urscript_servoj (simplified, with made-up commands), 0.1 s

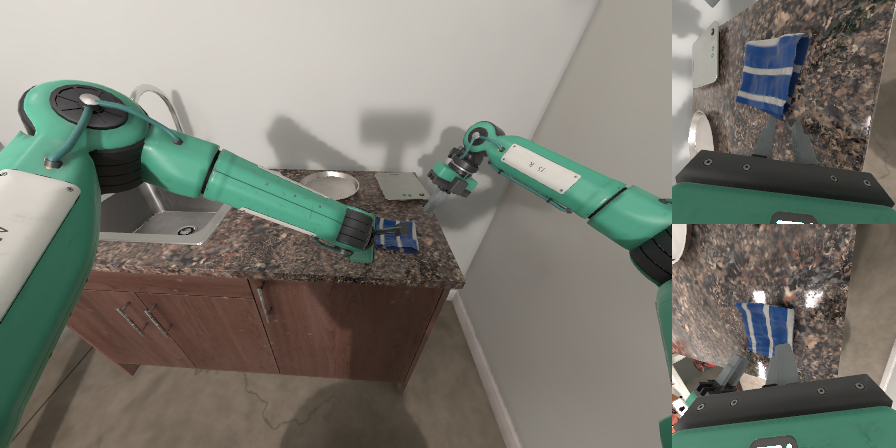R joints 89 49 -79 77 -72 88 -149, 687 -309 1007, 1 41 -91, -4 -91 -41, 0. L joints 114 3 -122 100 -123 42 15, 618 -138 946, 58 -37 -72, -73 15 -67, 23. Torso joints 577. Camera 143 -9 1381, 79 -5 -61, -7 -100 0
right: servoj([1.5603, 0.8625, -1.3818, 1.3384, -1.2503, 1.5311, -2.6063])
right: rq_move(255)
left: servoj([1.9917, 0.0499, -2.1331, 1.7507, -2.1463, 0.7259, 0.2544])
left: rq_move(202)
set_torso([0.577])

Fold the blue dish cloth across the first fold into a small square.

left: servoj([1.9746, 0.0881, -2.0929, 1.7524, -2.0656, 0.7306, 0.3114])
